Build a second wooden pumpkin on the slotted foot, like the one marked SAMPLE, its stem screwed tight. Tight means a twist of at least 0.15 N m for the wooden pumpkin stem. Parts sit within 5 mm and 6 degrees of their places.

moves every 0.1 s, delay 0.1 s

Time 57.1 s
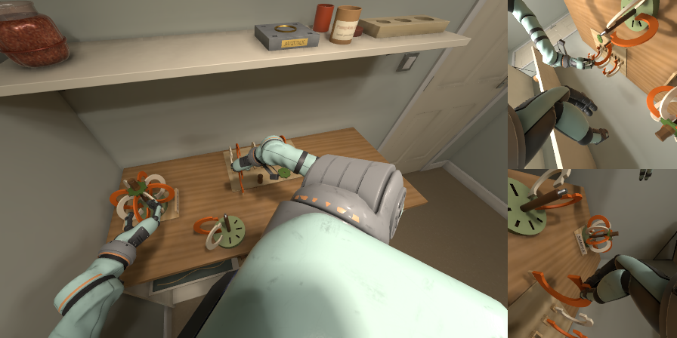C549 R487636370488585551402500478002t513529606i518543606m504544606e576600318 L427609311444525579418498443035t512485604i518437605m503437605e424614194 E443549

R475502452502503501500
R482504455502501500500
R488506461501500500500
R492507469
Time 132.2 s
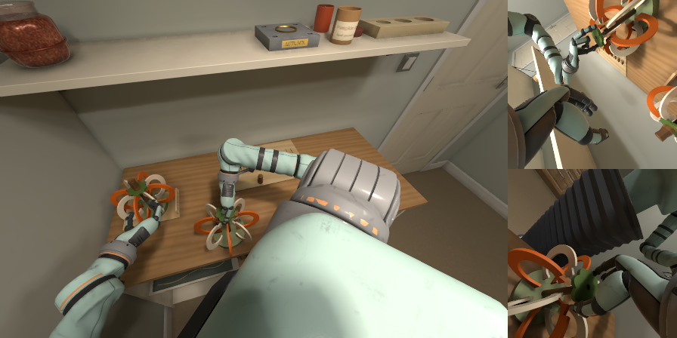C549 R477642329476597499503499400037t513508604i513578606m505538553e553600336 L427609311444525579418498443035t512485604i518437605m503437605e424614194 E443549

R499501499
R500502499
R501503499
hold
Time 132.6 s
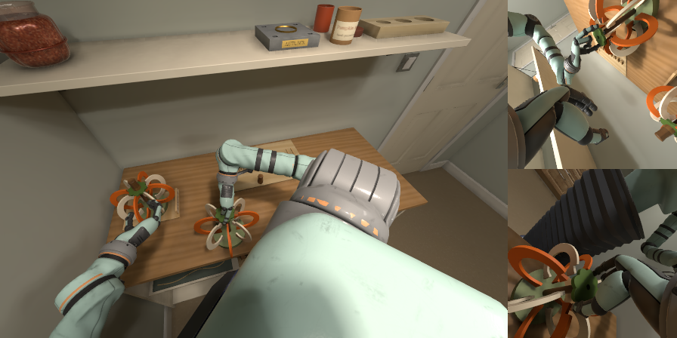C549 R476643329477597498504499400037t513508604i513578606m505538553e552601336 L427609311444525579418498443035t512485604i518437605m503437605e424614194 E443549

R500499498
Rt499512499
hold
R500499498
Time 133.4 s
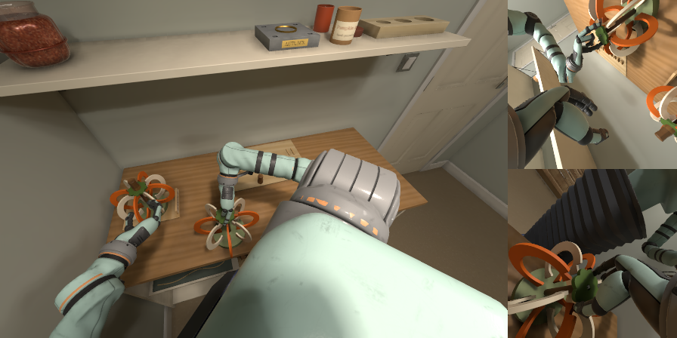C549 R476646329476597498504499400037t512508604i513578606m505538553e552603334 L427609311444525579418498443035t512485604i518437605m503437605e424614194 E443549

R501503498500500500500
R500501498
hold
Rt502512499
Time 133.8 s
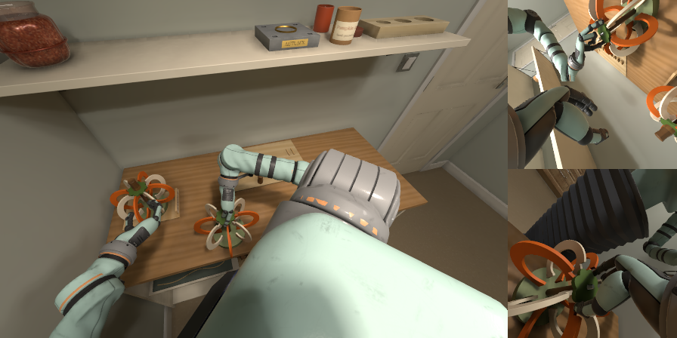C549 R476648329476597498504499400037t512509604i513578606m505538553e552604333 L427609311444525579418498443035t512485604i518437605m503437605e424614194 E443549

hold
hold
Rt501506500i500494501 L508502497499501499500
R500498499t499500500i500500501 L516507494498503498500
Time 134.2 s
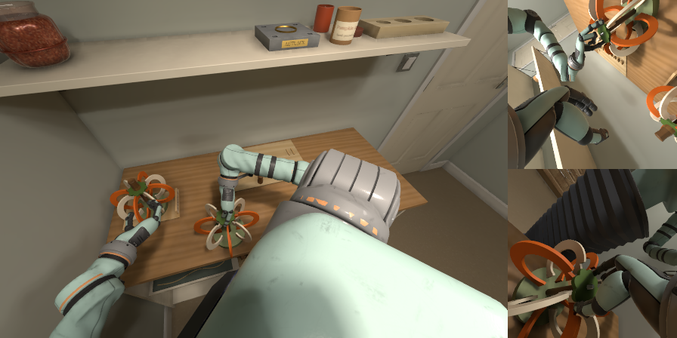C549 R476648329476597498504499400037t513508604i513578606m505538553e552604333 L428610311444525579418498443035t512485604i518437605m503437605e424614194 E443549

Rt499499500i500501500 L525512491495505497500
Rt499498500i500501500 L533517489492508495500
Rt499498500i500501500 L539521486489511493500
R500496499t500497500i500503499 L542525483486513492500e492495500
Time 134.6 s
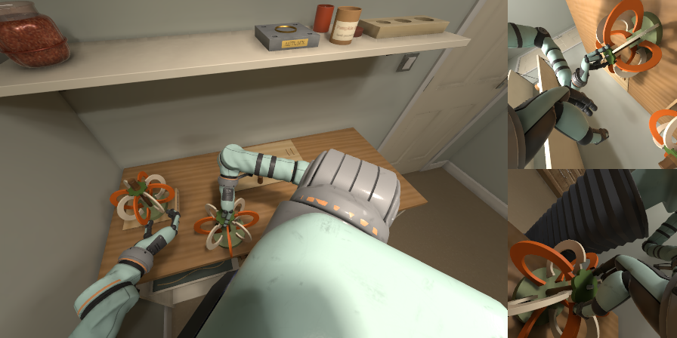C549 R476647329476597498504499400040t512506604i513579607m505538553e552604333 L440617307454536581413499451035t512485604i518437605m503437605e425615192 E443549

R501491500500503499500i500504499 L543526481485514493500e493496502
R502487502500507498500 L544526479486513494500e496498503
R504484505500512497500i500501500 L545527480488511496500e504503502
R506481507499516496500t500495500m500499503 L544527482490509497500e513507502
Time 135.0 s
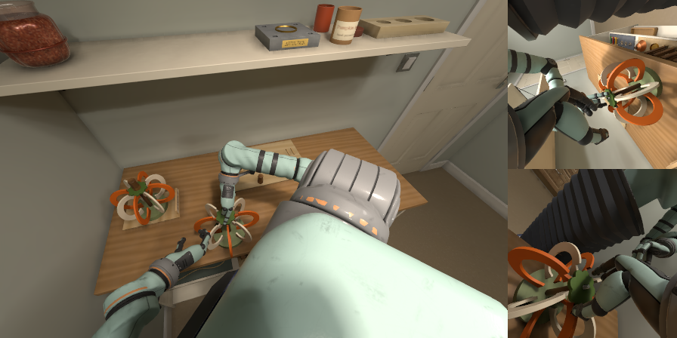C549 R477644330478597499496499400043t512504604i513581606m505538553e553602334 L461630299473556578405499468035t512485604i518437605m503437605e424614192 E443549

R508482509498520495500t500494500i500499499m500499506 L541529486492507498500
R509486512498523494500m500499506 L536531490494505498500
R508490513498523494500m500500505 L528528494496504499500
R507494514497523494500m500500504 L521523498497503500500
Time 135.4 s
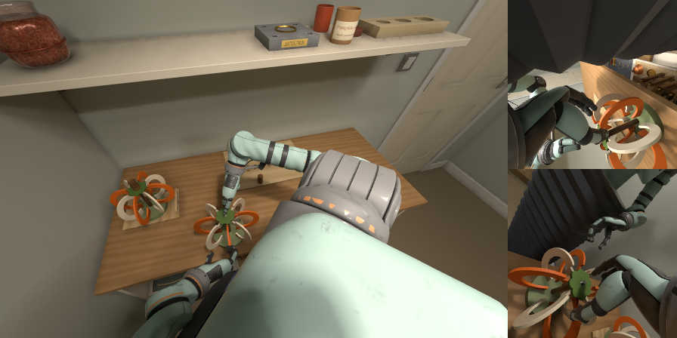C549 R480637335487599503465498406047t512498604i513580606m505536559e559597336 L478644295482565574403499477035t512485604i518437605m503437605e431618193 E443549

R508498516496524494500e512498494 L513516500498502499500
R508501516496524494500t501500500 L507510501499501499500
R508502516496524495500 L503505500
R509503517495524496500
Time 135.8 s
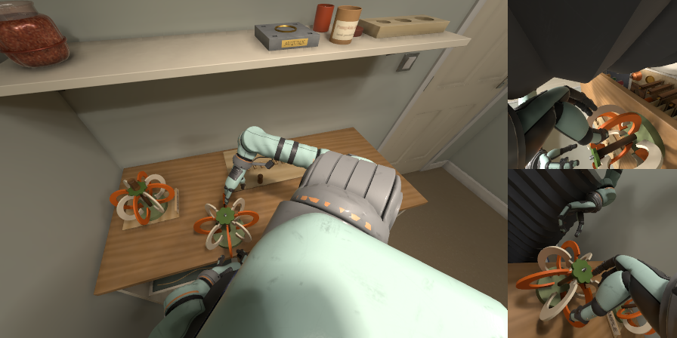C549 R484637343496600500433497426048t512498604i513580605m505536562e565595334 L483651295484567573402499480035t512485604i518437605m503437605e435619195 E443549

R510503517495523496500
R510502517495523496500
R510502517495524497500e509501490
R510502517494524497500e509502489
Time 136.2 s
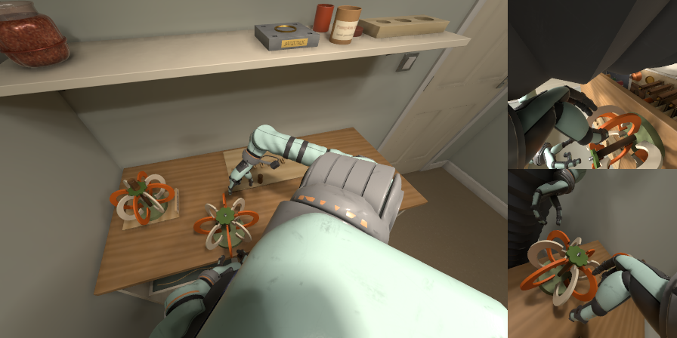C549 R489639351501600492411497455048t513498604i513580605m505536562e569594331 L483651295484567573402499480035t512485604i518437605m503437605e435619195 E443549

R511502517494524498500
R512503518494523499500
R512502518494523499500
R512502519494524499500
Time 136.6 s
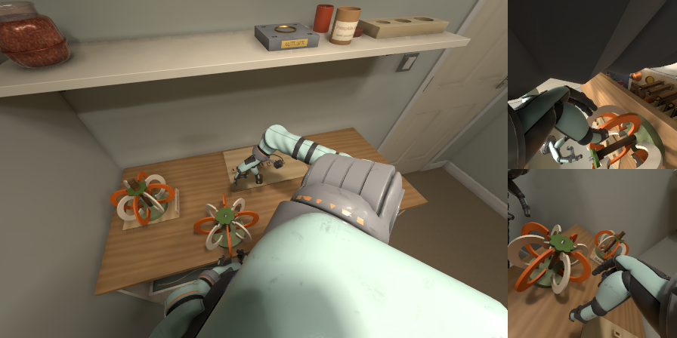C549 R494641359499598481400497491048t513498604i513580605m505536562e573595327 L483651295484567573402499480035t512485604i518437605m503437605e435619195 E443549

R513503520494524500500
R514504520494524501500
R516505521494524501500
R517507522494523501500e502507490
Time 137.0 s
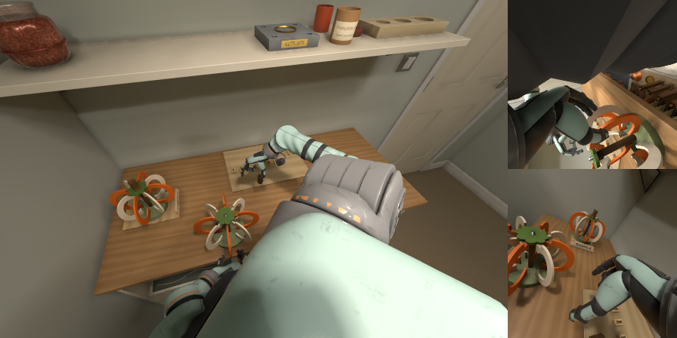C549 R499642367491596474403497523048t513498604i513580605m505536562e576594324 L483651295484567573402499480035t512485604i518437605m503437605e435619195 E443549

R517510524494523502500
R516514525495524503500
R515519525495524503500
R513524524495524503500
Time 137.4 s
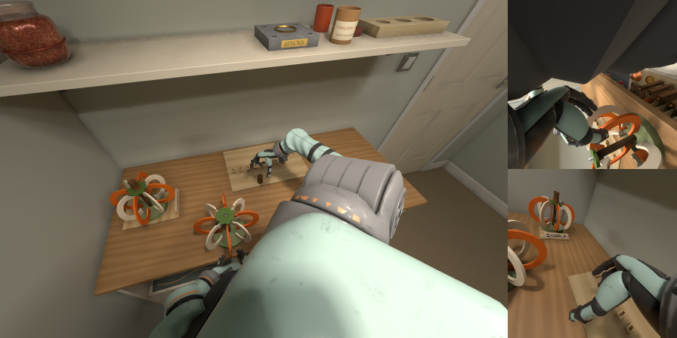C549 R507648379475592470421499561048t513498604i513580605m505536562e576597320 L483651295484567573402499480035t512485604i518437605m503437605e435619195 E443549

R509526522496523504500
R507527520497521504500
R505525517498518503500
R503522512499514502500
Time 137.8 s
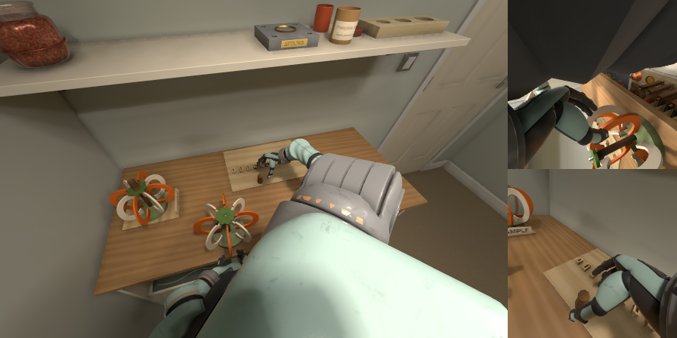C549 R511660389460588474445500584048t513498604i513580605m505536562e571604318 L483651295484567573402499480035t512485604i518437605m503437605e435619195 E443549

R500516508500509502500
R498511504500506501500
R498506500
hold
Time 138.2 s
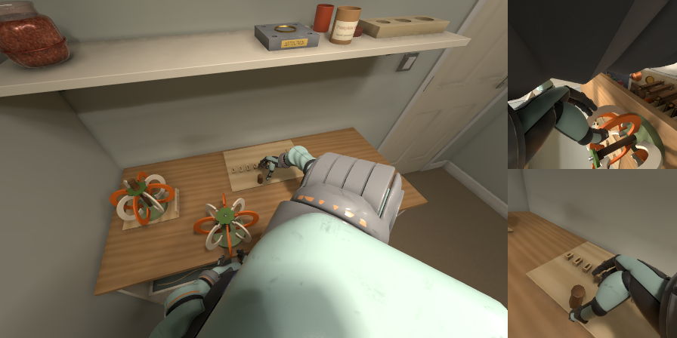C549 R511667393455586478456500590048t513498604i513580605m505536562e566608317 L483651295484567573402499480035t512485604i518437605m503437605e435619195 E443549

hold
R500498499
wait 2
L499499500
hold
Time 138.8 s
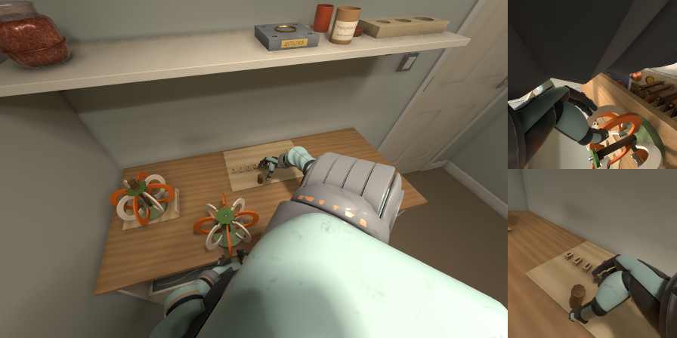C549 R511668393455587478456500590048t513498604i513580605m505536562e566608317 L483651295484567573402499480035t512485604i518437605m503437605e435619195 E443549

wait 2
Ri500501500m500500501
Rt500498500i501503500m499501510
Rt500495500i503506500m499510528
Rt500493499i504507499m498535540
Rt500493499i504505499m499547534
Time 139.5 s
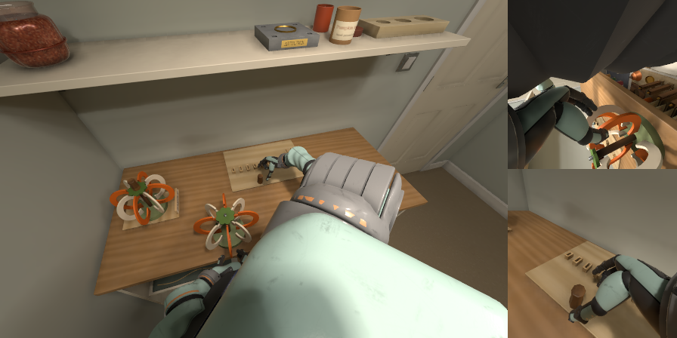C549 R511667393455587478456500590052t513496604i514584605m504537573e566608317 L483651295484567573402499480035t512485604i518437605m503437605e435619195 E443549

Rm499540516
Rm500526503
Rm500512499
Ri500503499
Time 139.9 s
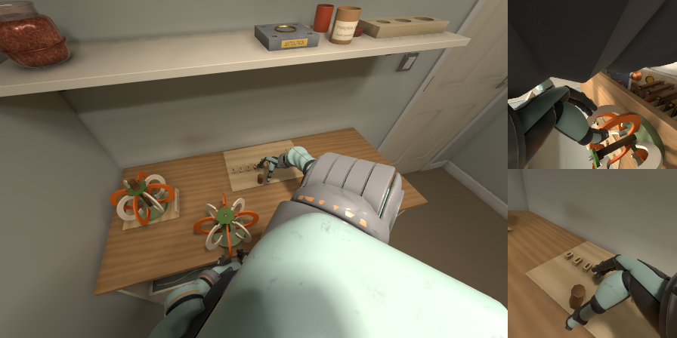C549 R511667393455587478456500590081t513489603i518586605m503583606e566608317 L483651295484567573402499480035t512485604i518437605m503437605e435619195 E443549

hold
Rm500501500
hold
R499499499t500507501i500498501m500498500 L499500500t500498500i500502500m500502500
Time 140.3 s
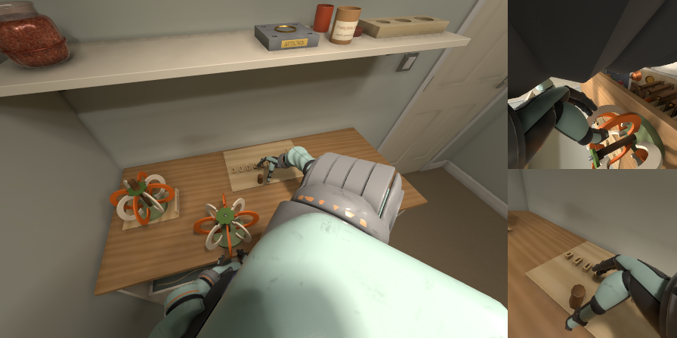C549 R511667393455587478456500590081t513489603i518588605m503589605e566608317 L483651295484567573402499480035t512485604i518437605m503437605e435619195 E443549

R498503498t500510501i500495501m500495500 L498503503499500500500t500495500i500504500m500505500
R496507496 L497506506i500504500
R495509496t500506500i500495500m500495500 L496508508t500496500i500504500m500505500
R494510496t500506500i500495500m500495500 L496509509500501501500t500496500i500504500m500505500
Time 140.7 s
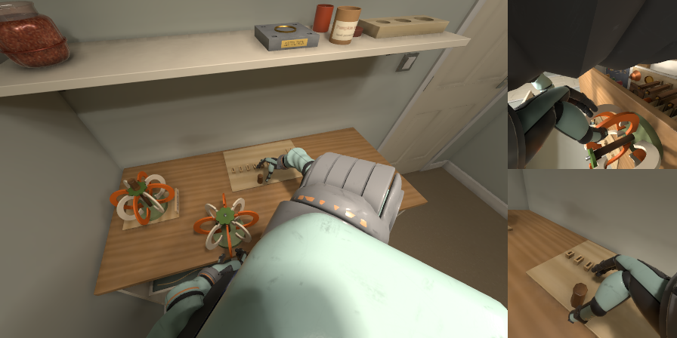C549 R510669392455587478456500590074t513498604i518584606m504585605e564609317 L482653297484568572402499480028t513481604i518440605m504441605e434619197 E443549

R495508496t500507500m500495500 L498507508i500504500m500505500
R496505497t500507500i500495500m500495500 L499504505t500496500i500504500m500505500
R498502498t500507500i500495500m500495500 L499502501t500496500i500504500m500505500
Rt500507500m500495500 Lt500496500i500504500m500505500
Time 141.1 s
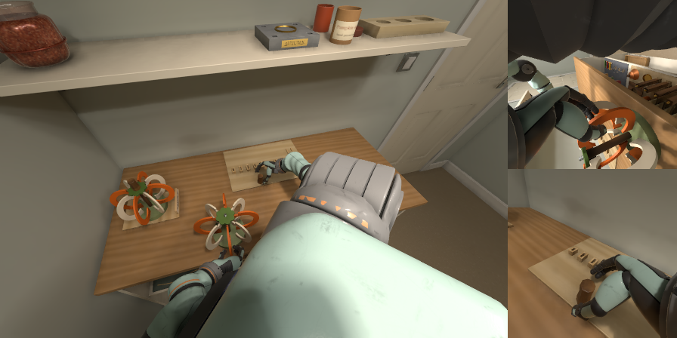C549 R508674391455586478456500590062t513505604i518579605m504580605e562610316 L481656301485568572402498481020t513478604i518444605m504446605e434618201 E443549

Rt500506500i500495500m500495500 Lt500496500i500504500m500505500
Rt500505500i500495500m500495500 Lt500496500i500504500m500505500
Rm500495500 Lt500496500i500504500m500505500
Rt500503500i500495500m500495500 Lt500496500i500505500m500505500
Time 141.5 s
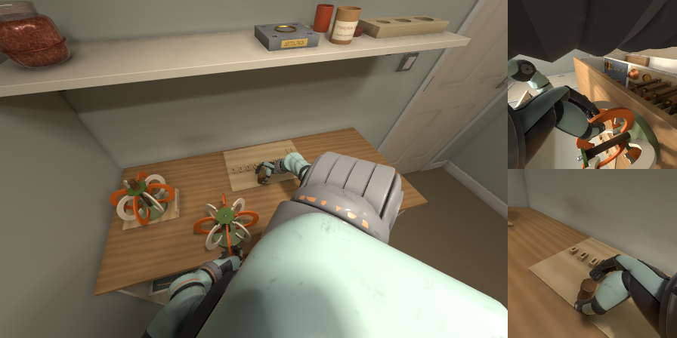C549 R508674391455587478456500590049t513512604i518573605m504574605e562610316 L481657301484568572402498481010t513473604i518449605m504452605e434618201 E443549

Rt500503500i500495500m500495500 Lt500496500i500505500m500505500
Rt500503500i500495500m500495500 Lt500501500i500505500m500500499
Rt500503500i500495500m500495500 Lt500501500i500505500m500500499
Rt500503500i500495500m500495500 Lt500495499i500502499m500503499
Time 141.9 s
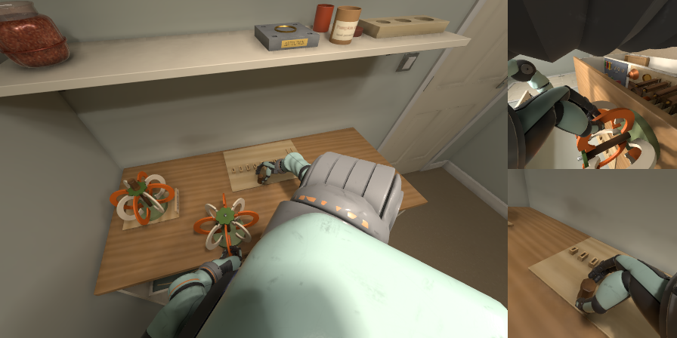C549 R508674391455587478456500590040t513515604i517567605m504568605e562610316 L481657301484568572402498481004t513471605i518454605m503456606e434618201 E443549

Rt500503500i500495500m500495500 Lt501488497i500504498m500505499
Rt500503500i500495500m500495500 Lt502483494i499506496m500506498
Rt500503500i500495500m500495500 Lt501485495
Rt500503500i500495500m500495500 Li499508497m501507497
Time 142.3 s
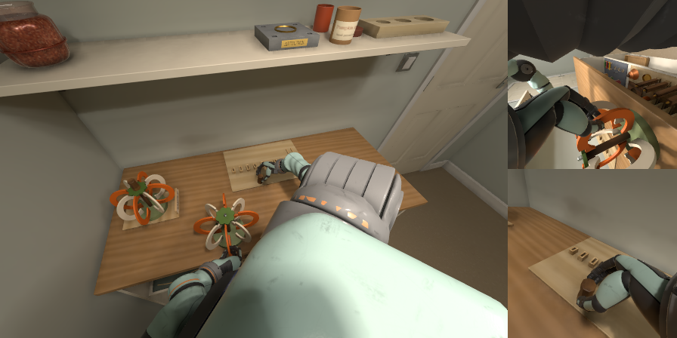C549 R508674391455587478456500590031t513518604i517561605m504562605e562610316 L481657301484568572402498481002t513470605i518455605m503456606e434618201 E443549

Rt500503500i500494500m500495500
Rt500503500i500494500m500495500
Rt500504500i500494500m500495500
Rt500499500i500499500m500495500
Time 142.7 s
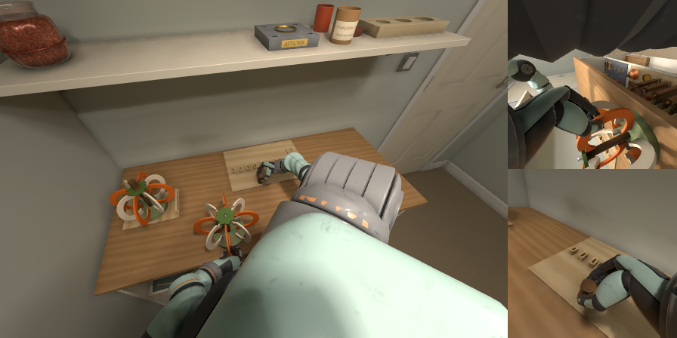C549 R508674391455587478456500590023t513521604i517556606m504556605e562610316 L481657301484568572402498481001t513470604i517456605m504456606e434618201 E443549

R499496499m500495500
R499492499t500504499i500496498m500499499
R500489499t501511498i500492498m500499499
R500486499t501513497i500492498
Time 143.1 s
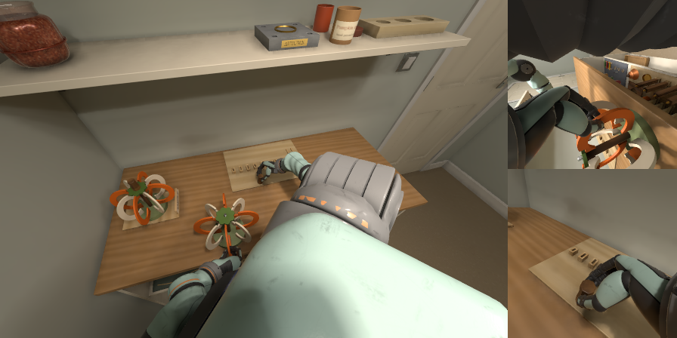C549 R508673391455587478456500590021t513519605i518554605m504552606e562610316 L481657301484568572402498481001t513470605i517456605m504456606e434618201 E443549

R500485499
R500485499i499492498m500497499
R499490499
Ri499491497
